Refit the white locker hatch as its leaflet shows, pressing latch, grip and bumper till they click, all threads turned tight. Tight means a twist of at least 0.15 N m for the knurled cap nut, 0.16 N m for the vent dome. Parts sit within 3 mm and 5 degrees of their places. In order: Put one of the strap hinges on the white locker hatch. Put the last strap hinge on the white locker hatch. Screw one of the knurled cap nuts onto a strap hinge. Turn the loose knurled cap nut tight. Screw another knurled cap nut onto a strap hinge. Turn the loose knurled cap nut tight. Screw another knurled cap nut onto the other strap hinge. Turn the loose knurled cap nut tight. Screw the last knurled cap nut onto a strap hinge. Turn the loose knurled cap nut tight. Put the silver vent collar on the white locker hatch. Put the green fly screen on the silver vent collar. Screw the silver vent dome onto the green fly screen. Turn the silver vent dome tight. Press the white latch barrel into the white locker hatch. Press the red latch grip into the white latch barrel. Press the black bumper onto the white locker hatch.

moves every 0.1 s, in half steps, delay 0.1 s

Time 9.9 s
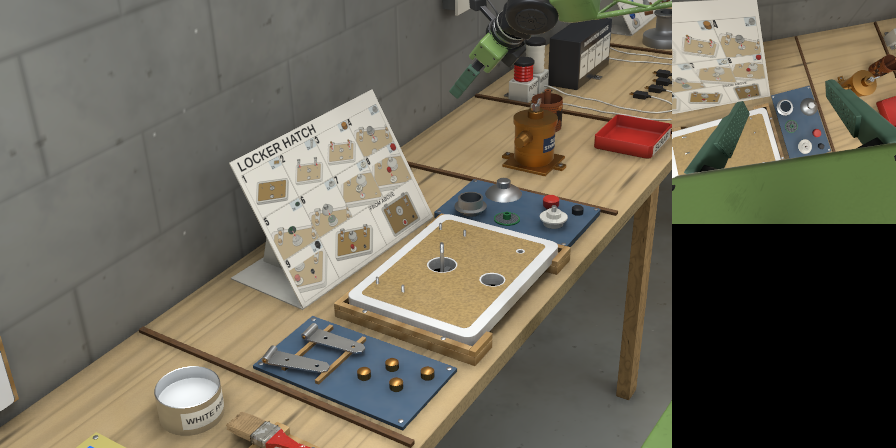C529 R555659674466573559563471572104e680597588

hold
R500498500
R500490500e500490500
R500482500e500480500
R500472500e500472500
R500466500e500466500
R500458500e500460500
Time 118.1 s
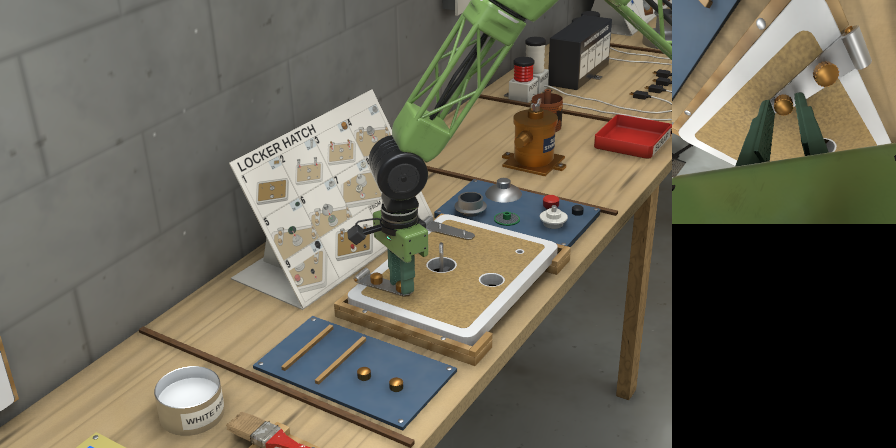C529 R515735605500600500439500579028e589583617

R500500500500416500500
R500500500500418500500
R500500500500418500500
R500500500500416500500
R500500500500416500500
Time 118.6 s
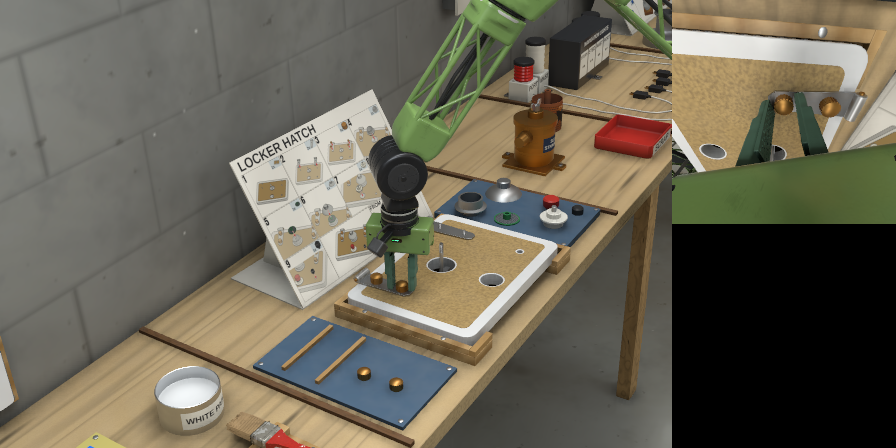C529 R515735605500600500401500514028e589583617

R500500500500418500500
R500500500500418500500
R500500500500416500500
R500500500500416500500
R500500500500418500500
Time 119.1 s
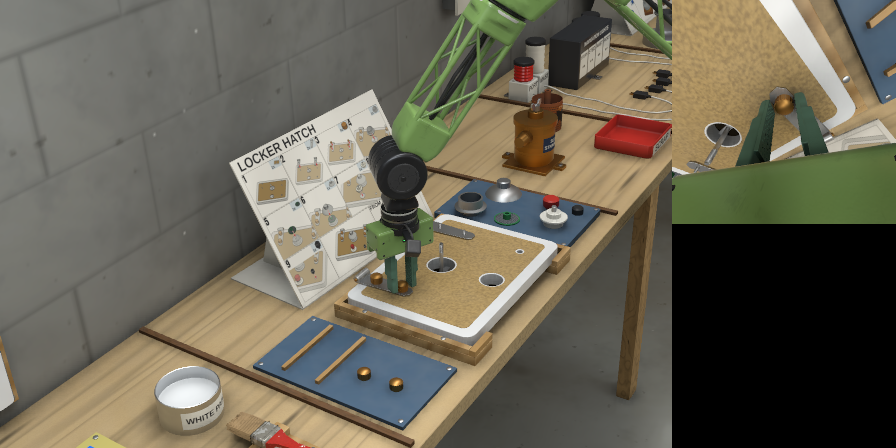C529 R515735605500600500420500440028e589583617

R500502500500418500500
R500502500500418500500
R500500500500418500500
R500498500500416500500
R500500500500416500500
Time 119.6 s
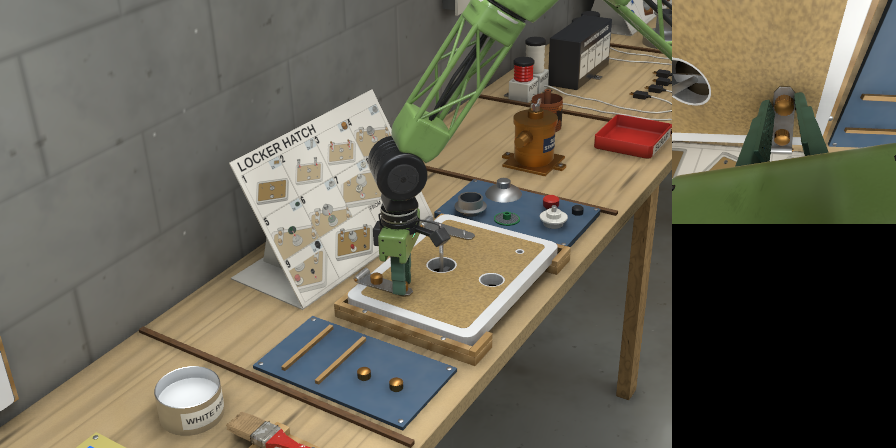C529 R515735605500600500485500401028e589583617

R500500500500418500500
R500500500500418500500
R500500500500416500500
R500500500500416500500
R500500500500418500500
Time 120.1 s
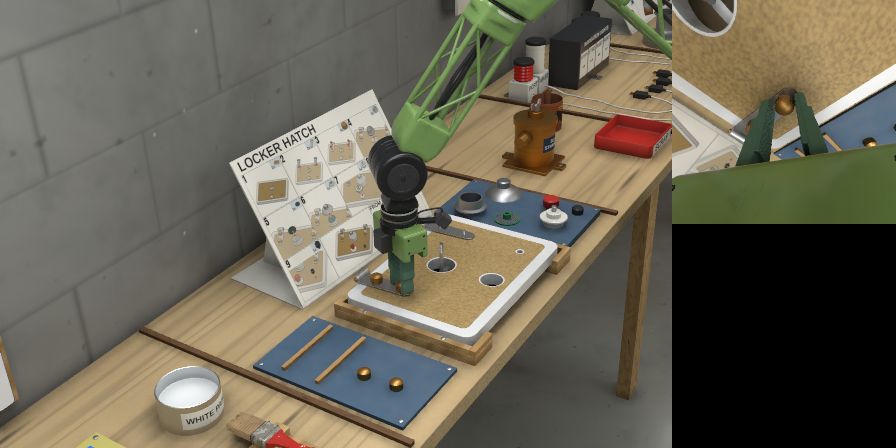C529 R515735605500600500559500419028e589583617

R500500500500418500500
R500500500500416500500
R500500500500416500500
R500500500500418500500
R500500500500418500500
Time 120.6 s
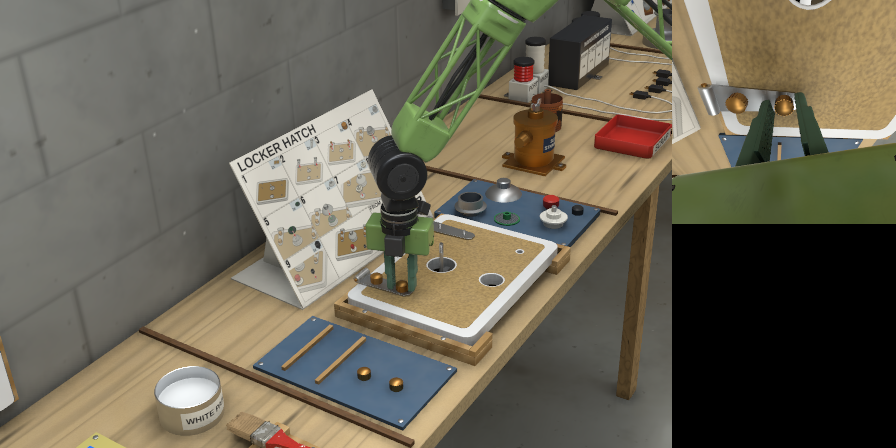C529 R515735605500600500599500484028e589583617

R500500500500418500500
R500500500500416500500
R500500500500416500500
R500500500500418500500
R500500500500418500500
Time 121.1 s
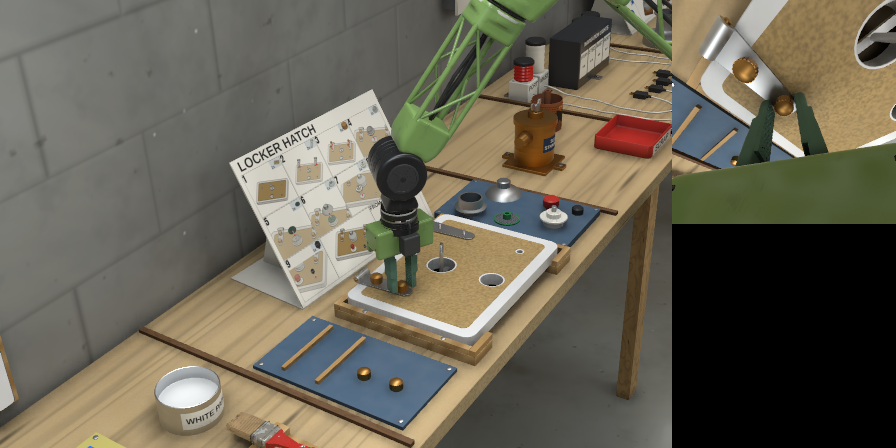C529 R515735605500600500582500558028e589583617

R500500500500418500500
R500500500500418500472
R500500500500438500500
R500500500500472500500
hold
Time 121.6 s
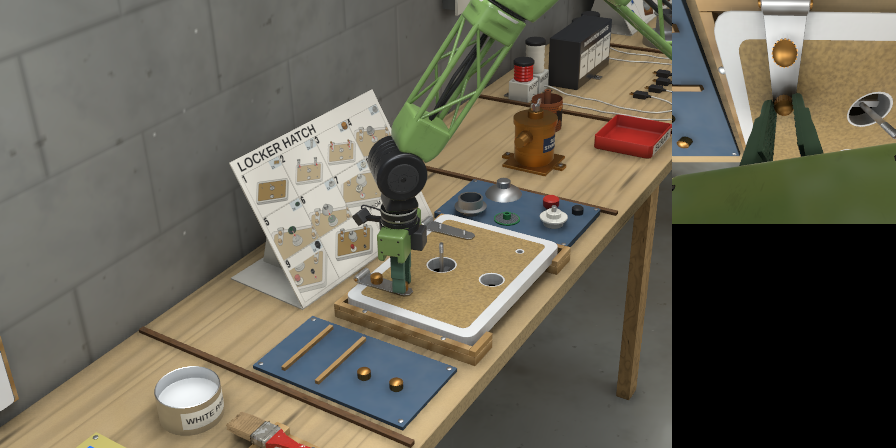C529 R515735605500600500529500596022e589583617

R500500500500500500500
hold
hold
R500500500500534500500
R500500500500570500500
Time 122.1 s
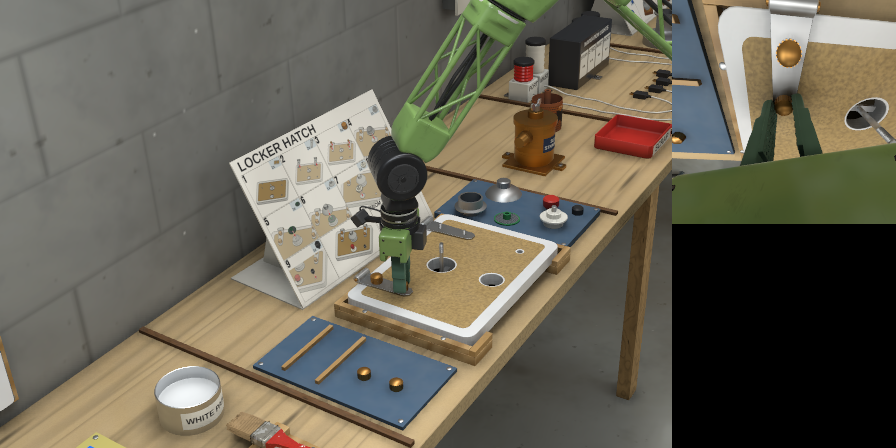C529 R515735605500600500538500593021e589583617

R500500500500582500500
R500500500500582500500
R500500500500582500500
R500500500500584500500
R500500500500584500500
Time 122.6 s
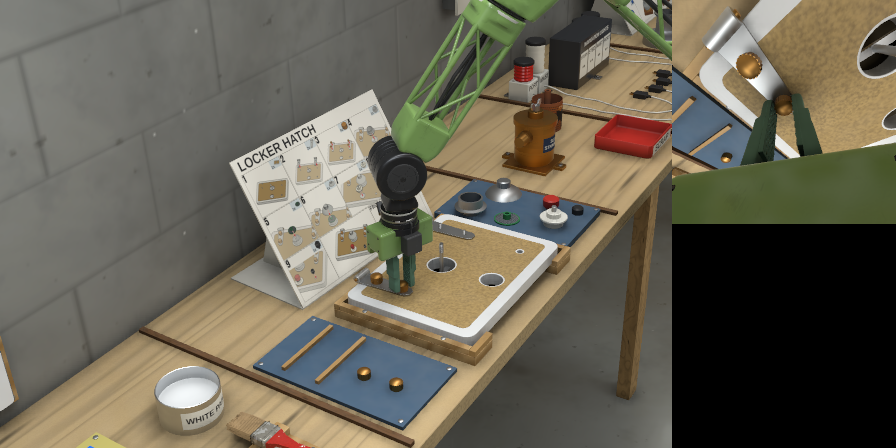C529 R515735605500600500592500540021e589583617

R500500500500582500500
R500500500500582500500
R500500500500584500500
R500500500500584500500
R500500500500582500500
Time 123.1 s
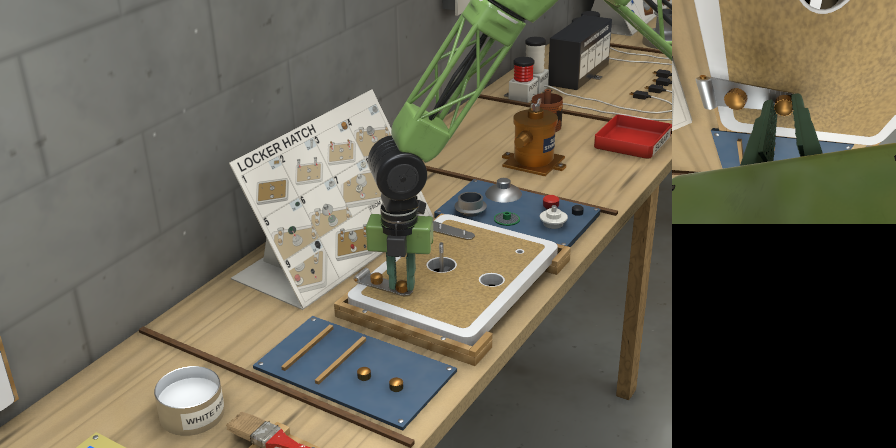C529 R515735605500600500593500464021e589583617

R500500500500582500500
R500500500500584500500
R500500500500584500500
R500500500500582500500
R500500500500582500500
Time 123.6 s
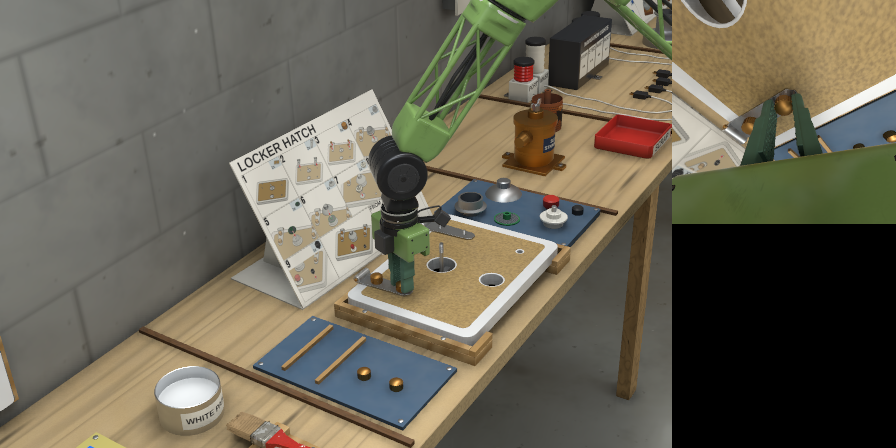C529 R515735605500600500541500409021e589583617

R500500500500584500500
R500500500500584500500
R500500500500582500500
R500500500500582500500
R500502500500584500500
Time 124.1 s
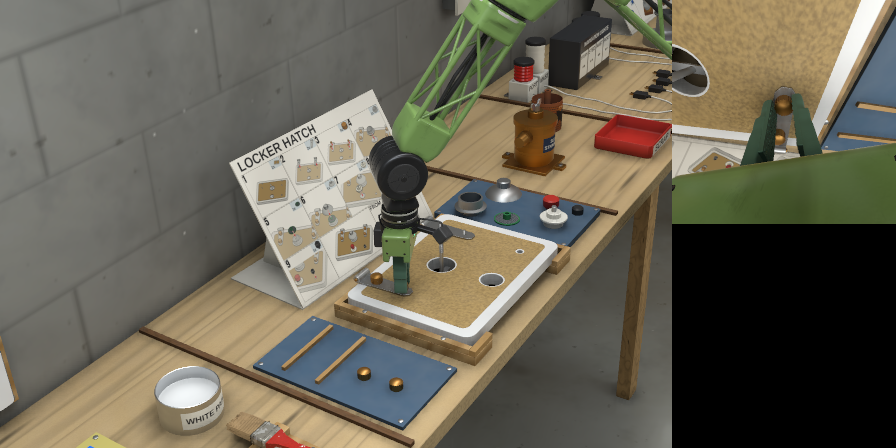C529 R515735605500600500466500406021e589583617

R500502500499584498500
R500502500499582498500
R500502500500582500500
R500502500500582500500
R500502500500584500500
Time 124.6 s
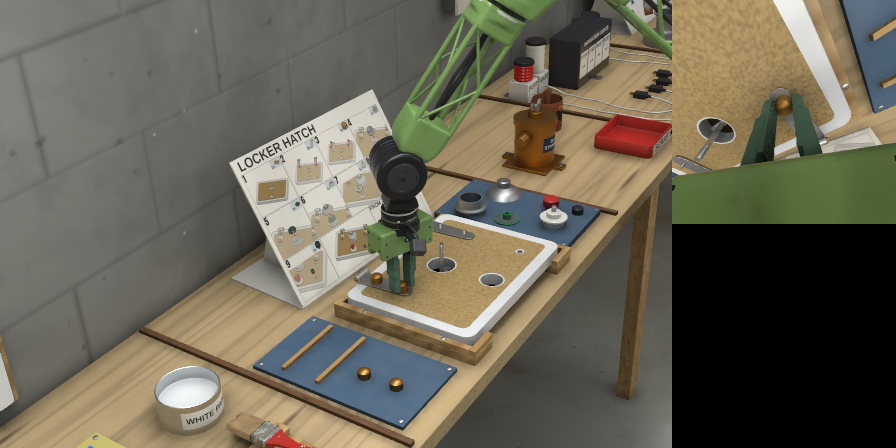C529 R515735605500600499410500457021e589583617

R500502500500584500500
R500502500500582500500
R500502500500582500500
R500502500502584499500
R500502500502584499500
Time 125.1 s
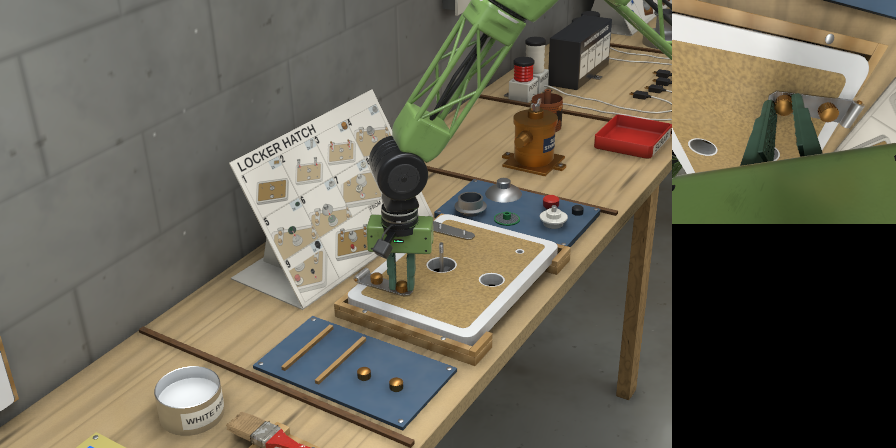C529 R515735605500600500406500533021e589583617

R500502500500582500500
R500502500500566500500
R500500500500536500500
hold
hold
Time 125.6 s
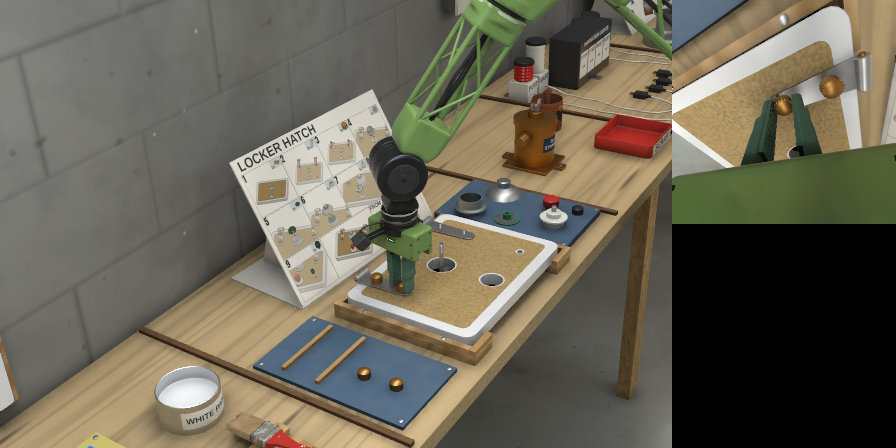C529 R515735605500600500430500572020e589583617

R500500500500524500500
R500500500500546500500
R500500500500536500500
hold
hold
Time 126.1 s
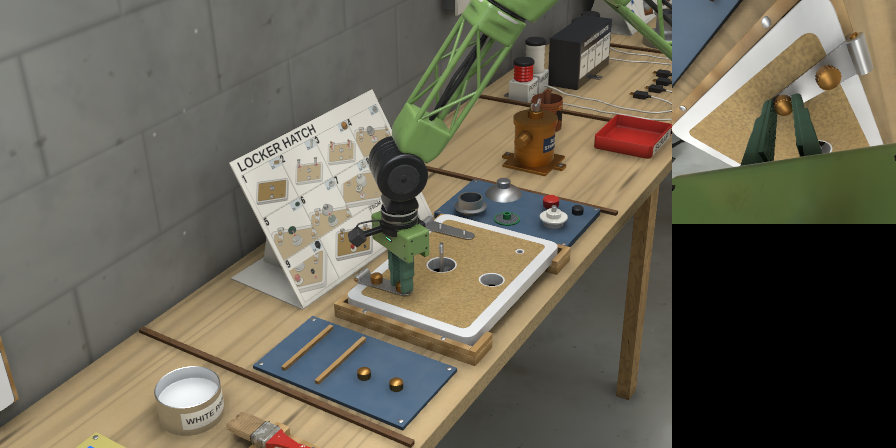C529 R515735605500600500447500585021e589583617

R500500500500502500511
hold
hold
hold
hold
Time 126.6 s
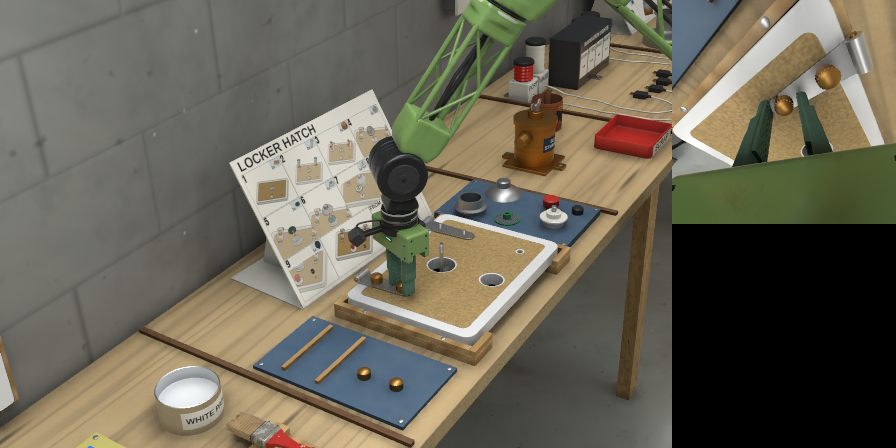C529 R515735605500600500448500585032e589583617

hold
R499478488500492500500
R499458477500478500500
R496460462500454500500
R492478450500434500500
R492490445500426500500
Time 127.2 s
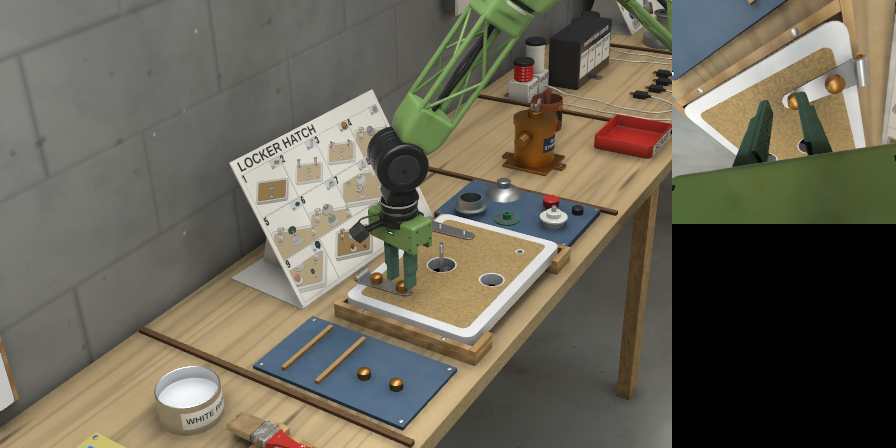C529 R514728597500600500424500565032e592581613

R495492450500424500500
R493498454500424500500
R494498456500424500518
R496498455499424498500
R496498459499424498500
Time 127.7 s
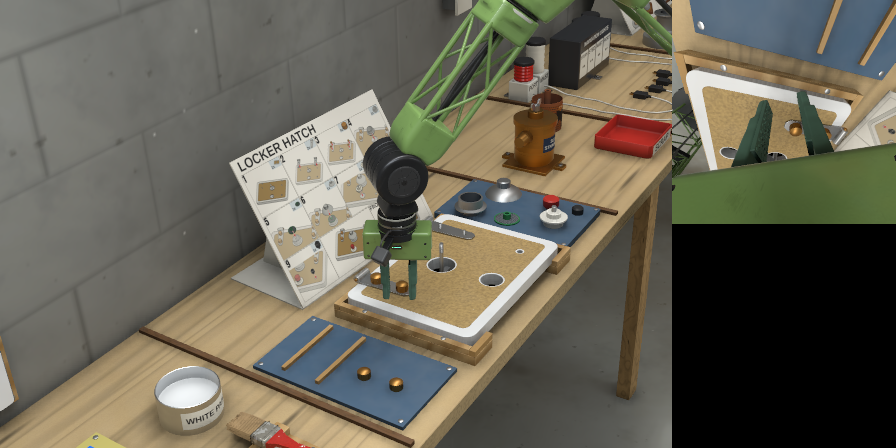C529 R513727584500600500400500499044e593582605

R494500458500424500500
R496500459498424501500
R495500460498424501500
R495500460500424500500
R495498457500424500500
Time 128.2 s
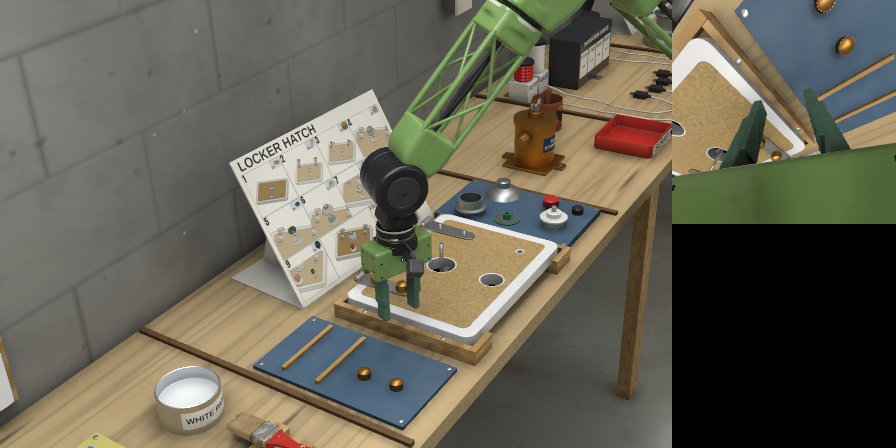C529 R512727573500600500425500434050e593584599

R495498460500424500500
R495498460500424500500
R494498456500424500500
R496498455500424500500
R496500455500424500500
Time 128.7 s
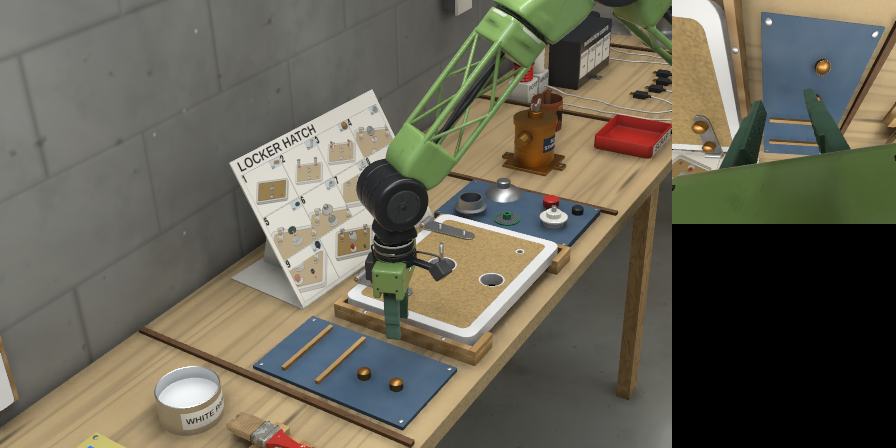C529 R511726562500600500487500401050e593587592

R494500448500424500500
R493502447500426500500
R495512450500434500500
R495524457498448501500
R496532476498470501500
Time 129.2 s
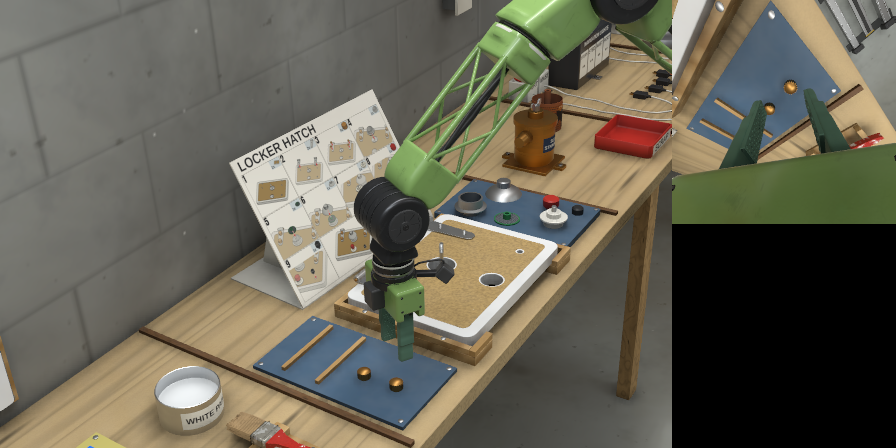C529 R510729549500600500548500412050e591591584

R499528491
R501516497
hold
R500500500
hold
hold
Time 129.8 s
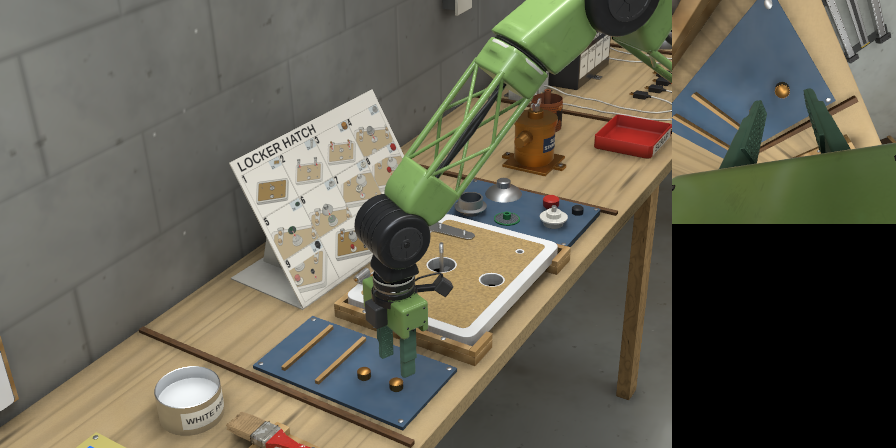C529 R510733547500600500552500415050e590593583

R498522501501500497486
R497542502
R495550503
R499538503
R500528500
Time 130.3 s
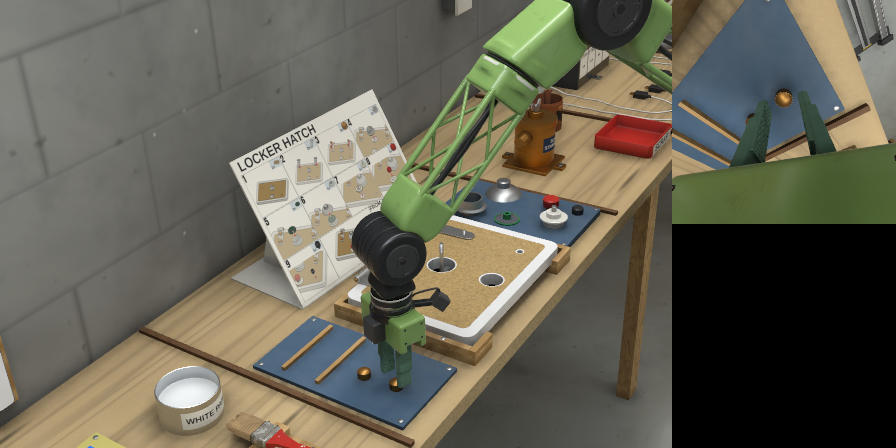C529 R509741548501600500552500415036e586599582

R500522500
R500512500
hold
hold
R500498500500500500482
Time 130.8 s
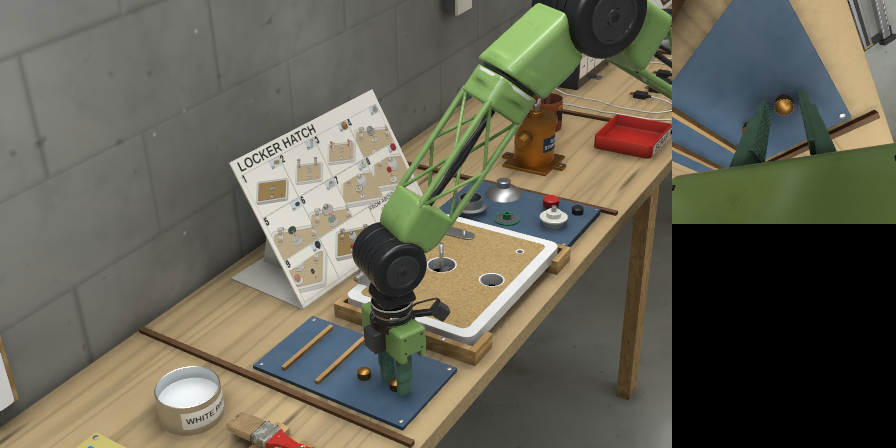C529 R509744548501600500552500415036e585601581

hold
R500500500
hold
hold
R500500500500500500494
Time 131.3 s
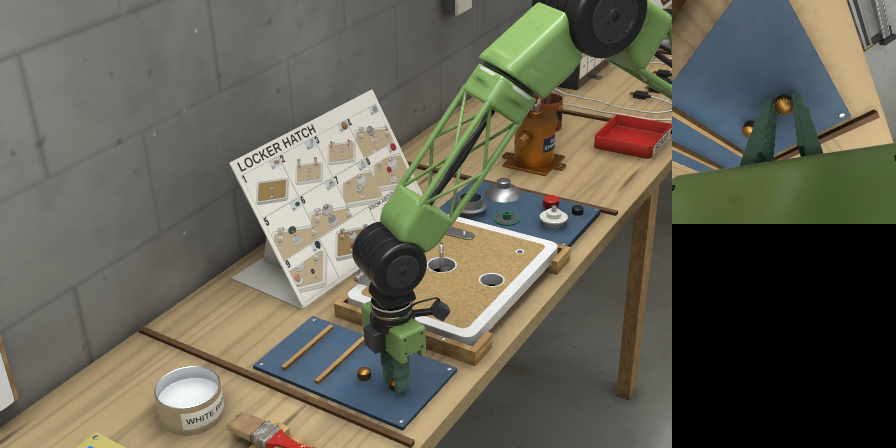C529 R509744548501600500552500415022e585600581

hold
hold
R501480502
R503460508500498500500
R509446530500488500500
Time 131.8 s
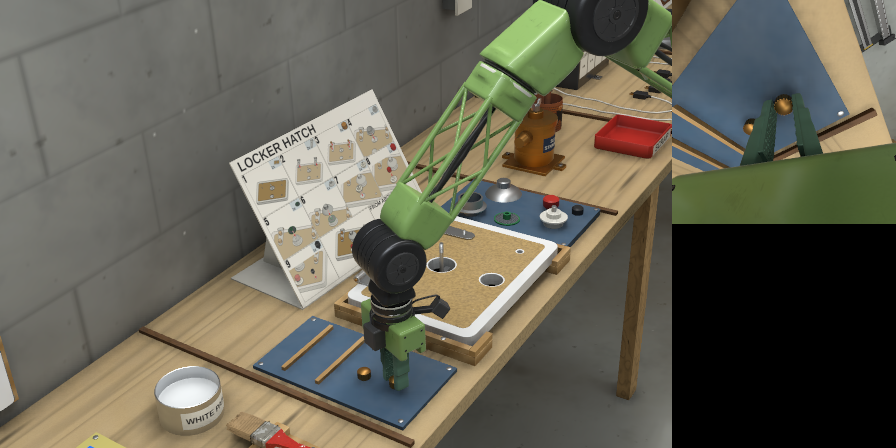C529 R509740548501600500553500415021e586598582

R514448556500476500500
R522458582500464500500
R525472594500454500500
R527482600500448500500
R528484602500442500500
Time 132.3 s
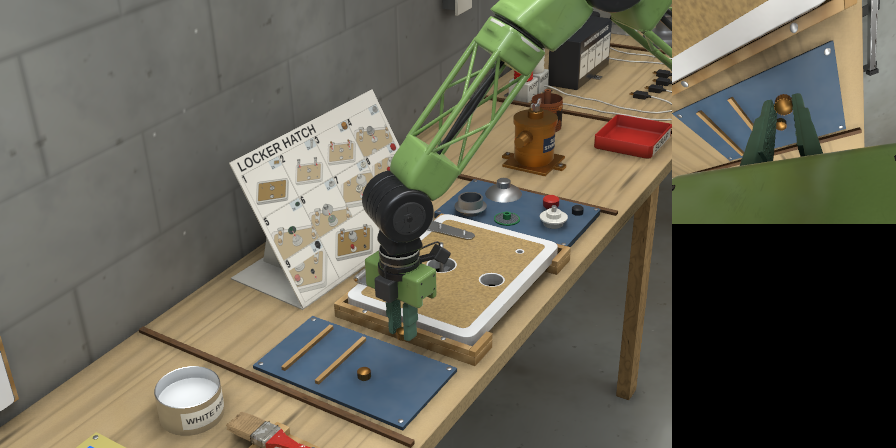C529 R515730570500600500579500439021e592586596

R528484602502438499500
R528484602502436499500
R527486600502434499500
R527484600500434500500
R527486597500434500500
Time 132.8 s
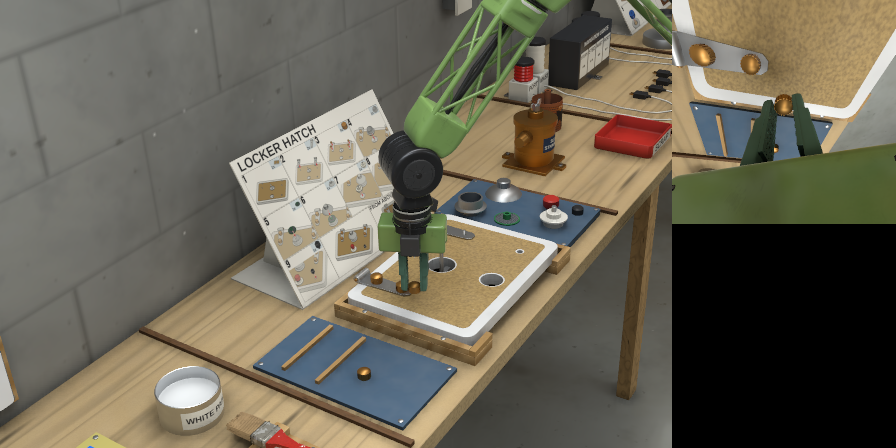C529 R521726597500600500600500494021e597577613

R527484597500434500500
R526486596502434499500
R525486597502434499500
R527484597500434500500
R527486600500436500500
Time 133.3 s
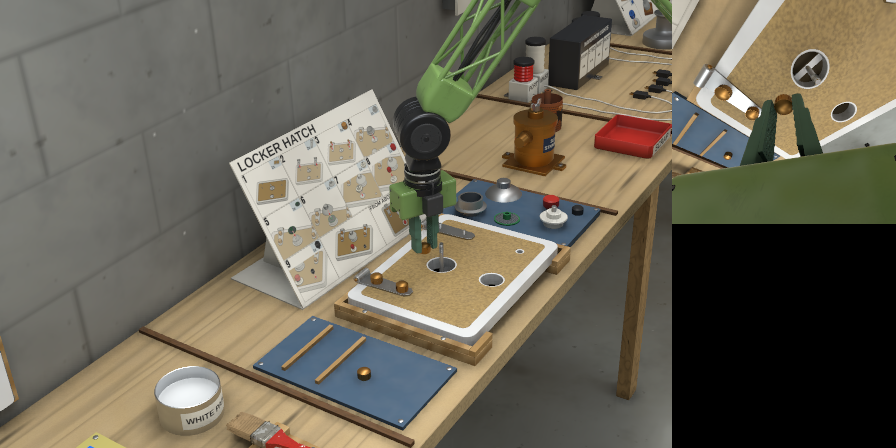C529 R528722624500600500585500553021e602570629

R527486600501438502500
R527484600501442502500
R527484600502446499500
R526488596502452499500
R522506579500460500500
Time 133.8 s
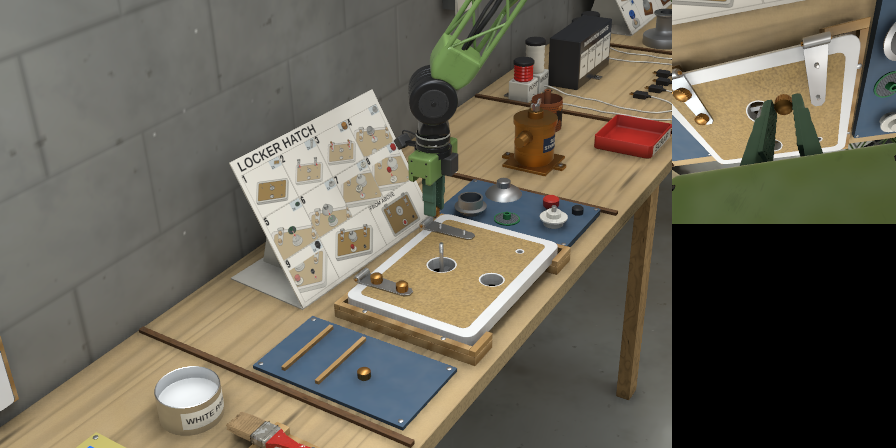C529 R535719651500600500547500588021e608566645

R518526563500470500500
R509544538502484499500
R503546515502494499500
R501538502
R500530500
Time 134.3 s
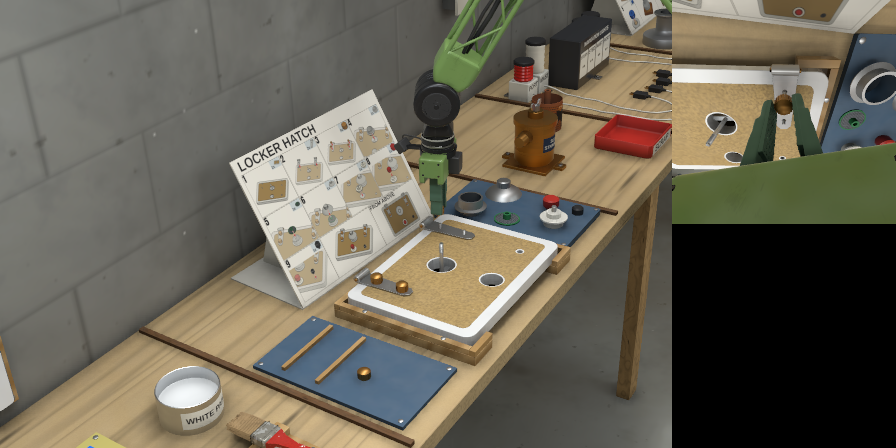C529 R537728660500600501533499594021e603570651

R500514500
hold
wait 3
R502502499
R503506498498500501500
R503508498
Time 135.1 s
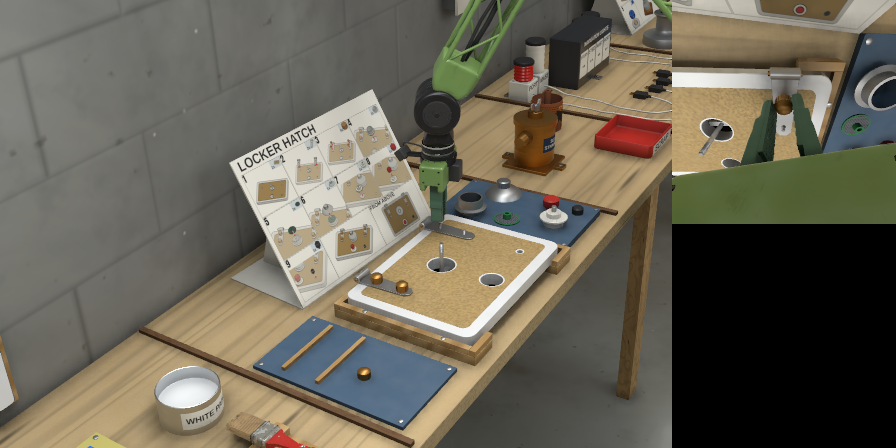C529 R537731660500600501533500594021e601571651

R503510501
R500510500
R500510500
R500508500
R500508500
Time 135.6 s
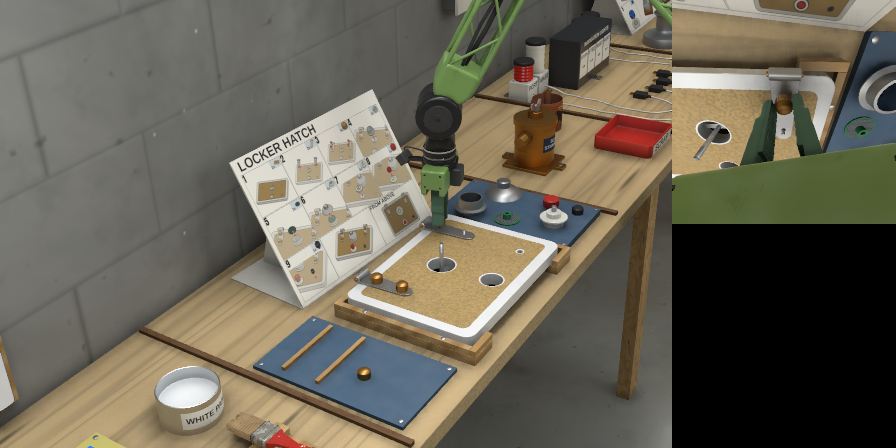C529 R538733660499600500533500594021e600573652

R500506500
R500500500
hold
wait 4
R500500500500534500500
R500500500499570498500
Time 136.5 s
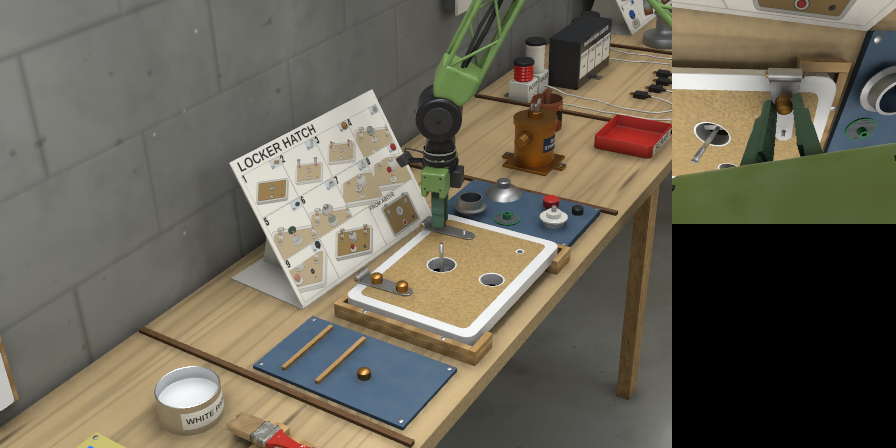C529 R538734660499600500536500593021e599573652

R500500500499582498500
R500500500500582500500
R500500500500584500500
R500500500500584500500
R500500500500584500500
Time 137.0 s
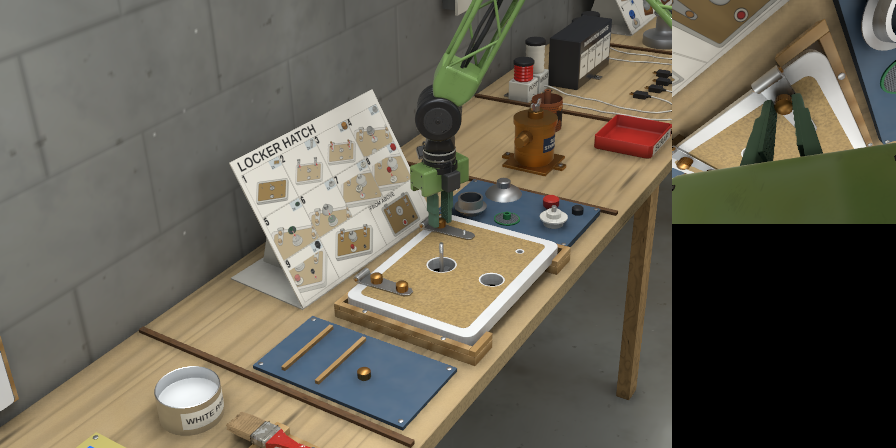C529 R538734660500600500591500542021e599573652

R500500500500584500500
R500500500500582500500
R500500500500580500500
R500500500498580501500
R500500500498580501500
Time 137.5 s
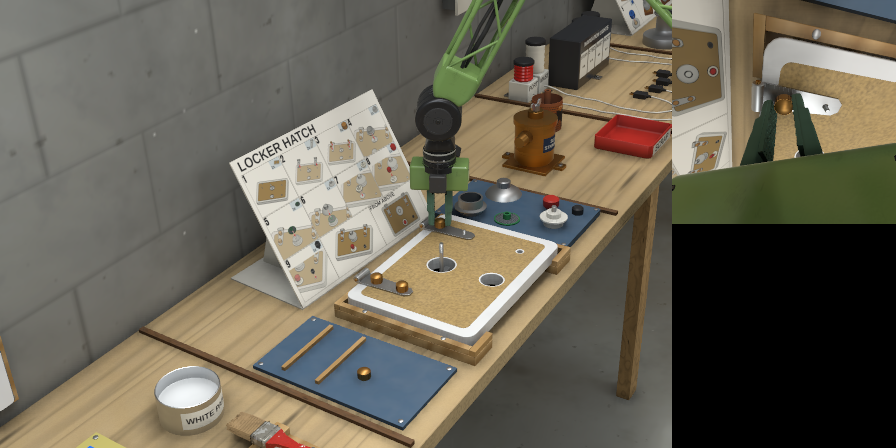C529 R537734660500600500594500467021e599573652

R500500500500582500500
R500500500500582500500
R500500500499580498500
R500500500499580498500
R500500500500580500500
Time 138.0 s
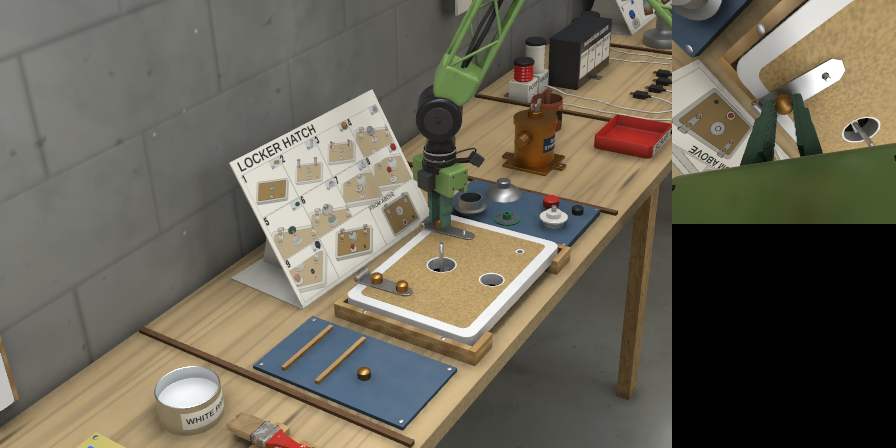C529 R537734660500600500546500411021e599573652

R500500500498580501500
R500500500498582501500
R500500500500582500500
R500500500499580498500
R500500500499580498500
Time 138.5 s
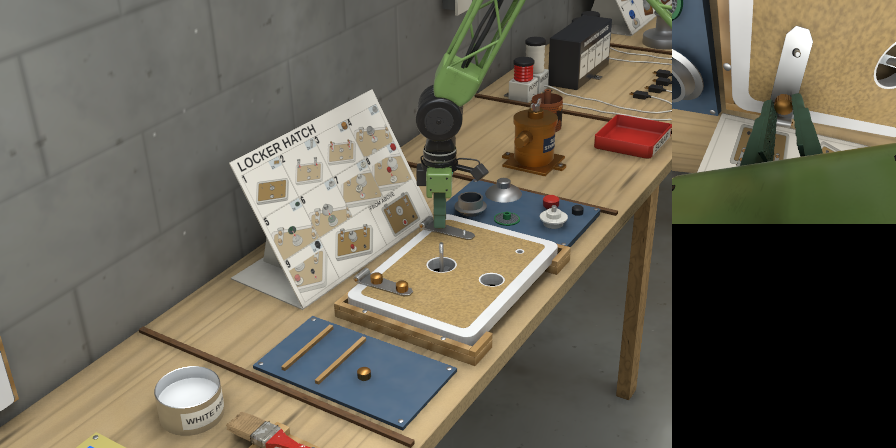C529 R537734660499600500472500404021e599573652

R500500500500580500500
R500500500500580500500
R500500500500580500500
R500500500500582500500
R500500500500582500500
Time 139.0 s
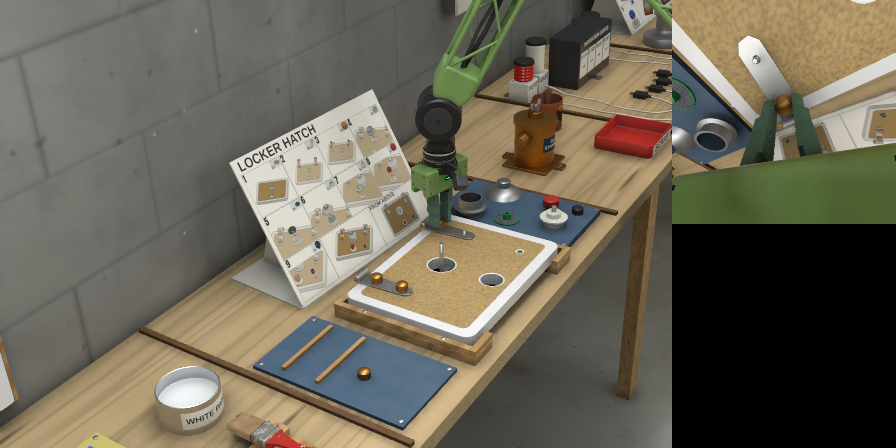C529 R537734660499600500414500449021e599573652

R500500500500580500500
R500500500500580500500
R500500500500580500500
R500500500500580500500
R500500500498582501500
